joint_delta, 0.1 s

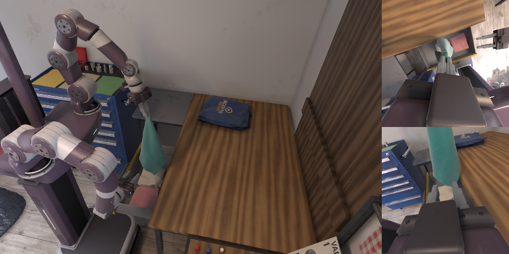R joints 8 67 31 99 -86 -77 -16, 344 -9 955, 13 96 -24, 99 -14 -1, 35. L joints 3 -18 33 120 13 30 -44, 365 181 1184, 27 -10 -96, -49 -87 -5, 3. Torso joints 848. Base. Camera 720 -683 1865, -12 76 -64, 98 19 3

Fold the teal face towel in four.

R495500506503516495491500 L478510488505446490655499 B500500500
